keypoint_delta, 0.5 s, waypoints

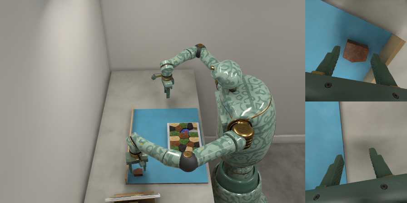R 45 1274 1692, 0 100 0, -19 0 98, 50. L -130 1327 1106, 0 100 1, -99 0 -16, 60. Base. Camera 1379, -2 62 78, 100 4 0

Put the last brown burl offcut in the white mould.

R500500500500500500500500500 L500516500500499499499499501 B500500500
